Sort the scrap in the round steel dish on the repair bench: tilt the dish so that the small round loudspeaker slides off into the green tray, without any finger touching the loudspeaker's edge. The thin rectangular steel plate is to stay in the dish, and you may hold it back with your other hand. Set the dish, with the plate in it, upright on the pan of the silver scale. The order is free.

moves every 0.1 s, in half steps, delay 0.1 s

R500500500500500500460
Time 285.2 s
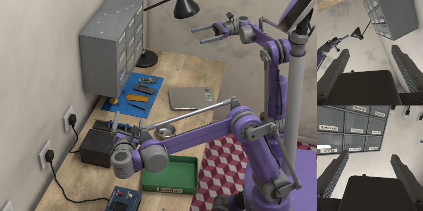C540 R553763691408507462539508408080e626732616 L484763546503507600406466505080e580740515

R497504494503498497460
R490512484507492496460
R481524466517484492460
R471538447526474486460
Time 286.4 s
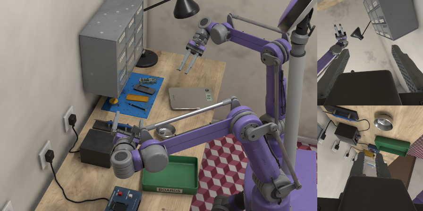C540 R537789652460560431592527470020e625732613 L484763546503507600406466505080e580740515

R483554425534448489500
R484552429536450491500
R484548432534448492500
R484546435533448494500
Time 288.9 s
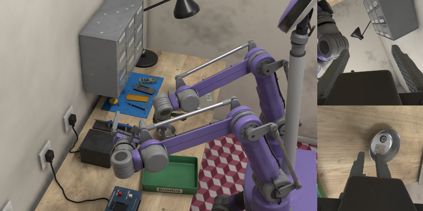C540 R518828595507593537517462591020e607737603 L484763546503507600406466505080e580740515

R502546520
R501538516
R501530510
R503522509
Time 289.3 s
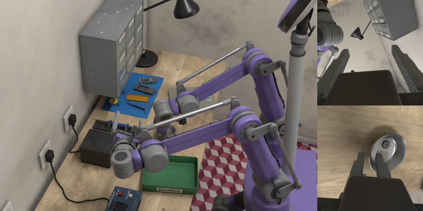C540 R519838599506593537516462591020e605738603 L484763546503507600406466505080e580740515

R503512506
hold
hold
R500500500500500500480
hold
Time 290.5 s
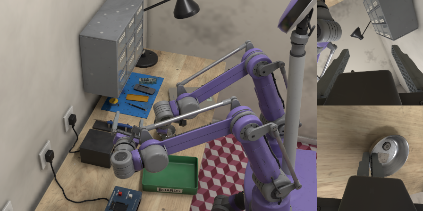C540 R519840600506593537516462591004e604739603 L484763546503507600406466505080e580740515

R499482496 L520522489484498507460
R502468487500504500500 L540538475470496512460
R501454475500510500500 L559552460457496519460
R501450452500518500500 L576556449449494522460
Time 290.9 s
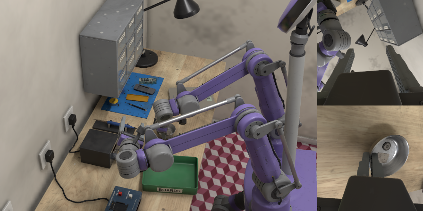C540 R519836598507593537517462591004e606738603 L488768543500520598408462508053e585738517

R501450429500524500500 L585558441443492521461
R502456415500526500500 L590556438440494521500
R502466407500526500500 L595552440442496520500
R503474402500526500500 L596552444444498520500
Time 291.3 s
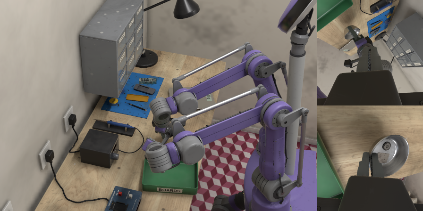C540 R519825584513593535532462587004e604739600 L507781531489557581414453521000e607732525

R503480400500528500500 L596552447443502521500
R503486400500528500500 L596554452442508523500
R503490400500528500500 L590556458443512524500
R503494402499530499500 L573554472444520526500
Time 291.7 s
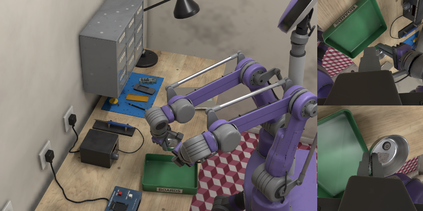C540 R520820562520592532550462578004e597744592 L528793519477583551423453543000e633734539

R502498410499530499500 L554550487449530527500
R500502434499526501500 L531542506457538527500
R499504456499522501500 L511536526464546529500
R499504479500514500500 L492526549473552529500
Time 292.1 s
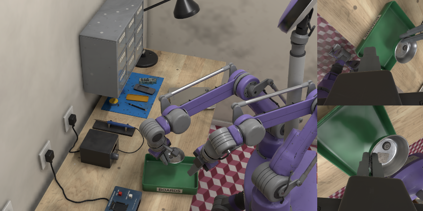C540 R521820543527593527565462566004e590751583 L541804516466591523446461574000e656743546

R499504493500508500500 L479516567481554526500
R499504499 L476508579490552524500
L477504583495548521500
L483500566498534516500
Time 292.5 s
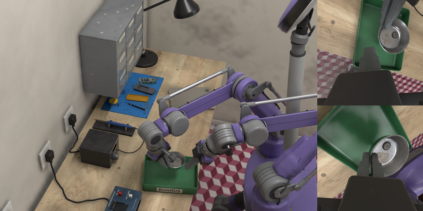C540 R521821539528593525570462560004e589752582 L537808530456587524488468594000e667746534

L491500542500520508500
L497500520
hold
hold
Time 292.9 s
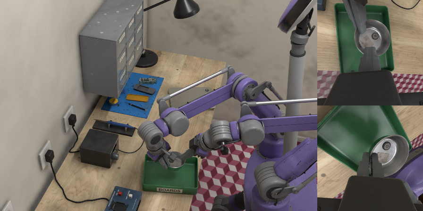C540 R521821540528593525570462560004e589752582 L535808540454584531507469595000e667745526

L496506501500502500500
L491516505
L481530512
L474542516
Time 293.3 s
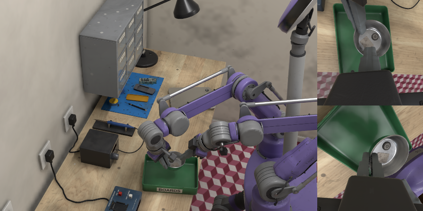C540 R521821540528593525570462561004e589752582 L534810541455583531508469595000e665744526

L474542516
L480536514
L487528510
L494520506
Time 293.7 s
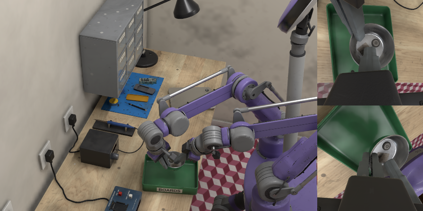C540 R521821540528593525570462561004e589752582 L529819544455583531508469595000e657740522

L497514503
L499512501
hold
hold
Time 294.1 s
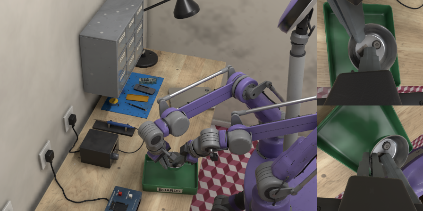C540 R520821540527593525570463561004e589752582 L527822545455583531508469595000e655738521

R501494499
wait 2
R501492496497502497500 L500504497497500500500
R500490492493502496500 L499502493493500501500
R500488486489502497500 L499500487487502501500
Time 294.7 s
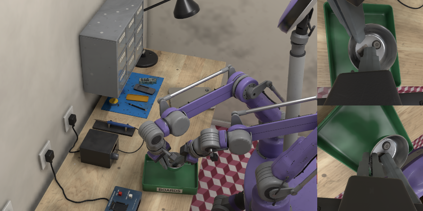C540 R520821539527593523571464561004e590752582 L528822544455584530508470595000e655738521

R500484480482502498500 L500500480482502501500
R501482475473502498500 L499498473473502501500
R499480473469504499500 L499498470467502501500
R499480476465504501500 L499498470465502504500
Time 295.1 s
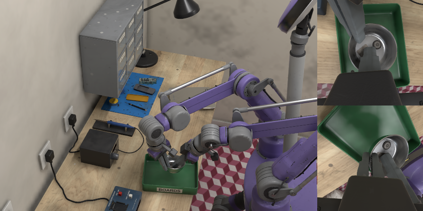C540 R520819535527596510571473565004e591750585 L527821540454587519510484598000e656739519

R500482477463504499500 L499498470465504504500
R500484480465502501500 L499500473463504502500
R498486483465502501500 L498502474463502502500
R499486487465502501500 L498502477462502503500
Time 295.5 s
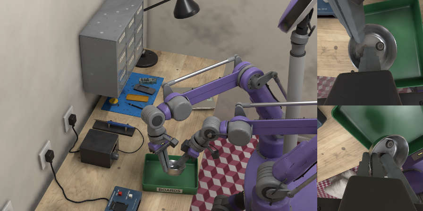C540 R520816530524595483574494567004e596745591 L527819534452588496512511599000e655739512

R500488492463504502500 L499504482463504505500
R501490496463502502500 L499504484463504505500
R501492499465502501500 L499504487463502505500
R500494503465502501500 L497504489463502505500
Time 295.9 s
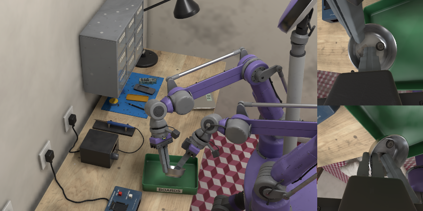C540 R520815527520588456575515565004e601741597 L527819530449582474514538591000e649738504

R500494506463502502500 L497504491465502504500
R503496509463502502500 L500504494463502505500
R503498511465502504500 L500504497463502505500
R503498514465500504500 L499504499463502505500
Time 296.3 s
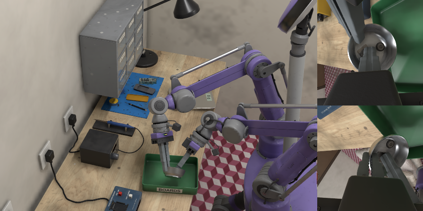C540 R520814528516573433576534556004e604739602 L527819529445569453514562577000e637735502

R501500518465500504500 L499504501463502505500
R504500521465502504500 L501504504465502506500
R504500524465502506500 L501502507465502506500
R504500524465500506500 L501500507465502506500
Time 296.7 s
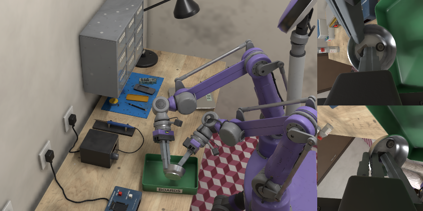C540 R520814530512552416575551542004e604739605 L527820530441552438512582557000e622731508

R504500524466500505500 L500500508463502505500
R502502526466500505500 L500498508465502506500
R505500526467500506500 L501496510467502506500
R505500523472502505500 L504496507472502505500
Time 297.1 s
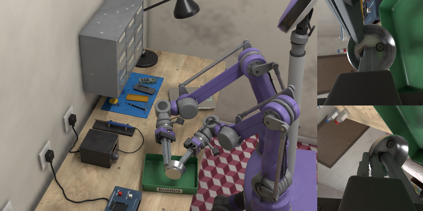C540 R521813535508528404573564525004e600741606 L527820533437530428508594533000e607731522

R504502518479500504500 L503496506476502504500
R504502513486498503500 L501498501483500502500
R503502509493500501500 L499498499490498501500
L500498497496498501500
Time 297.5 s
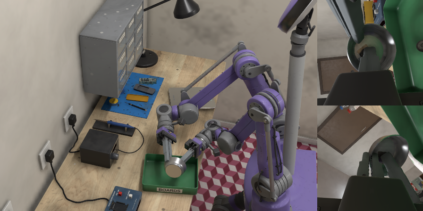C540 R522813538506511401571570512004e595744607 L528819535435515425506599515000e599734533

R501504504500498500500
hold
hold
hold
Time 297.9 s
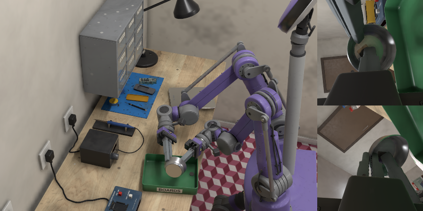C540 R522813539505509401571570510004e595744608 L528819535435513425505599513000e598734534

hold
hold
R501504501506498500500 L499500493503500500500
R500504497510498499500 L497500491509500497500
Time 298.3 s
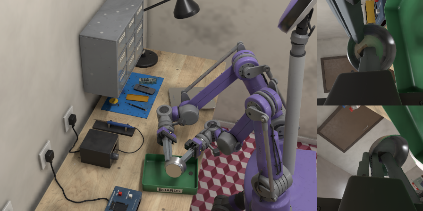C540 R522813539505509401571570510004e595744608 L528819535435513425505599513000e598734534

R499504493518496496500 L499502487516498496500
R499506487526496495500 L497504486523496495500
R499506484530496494500 L498504483530496494500
R498504483534494492500 L498502483533496494500
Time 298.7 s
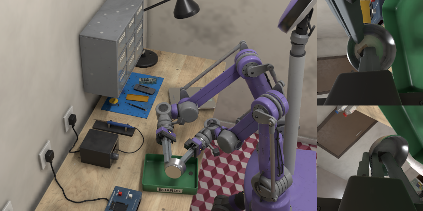C540 R521813536507520402572567519004e598742607 L527819534437523426507597525000e603732527

R498502483537494492500 L498502483535496494500
R499502484537496492500 L498502483535498494500
R499502484535496494500 L499502484535498494500
R500502486535496494500 L499500484535496494500
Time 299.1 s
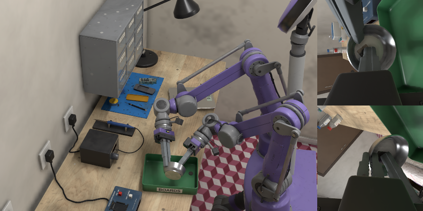C540 R520814532511544411575556537004e603739605 L527820531440545434511587549000e617731513

R499500487537496492500 L499500487534496492500
R499500490537496492500 L499500490533496494500
R499500493535496494500 L499500493534498495500
R500500497535496494500 L499500496537498495500
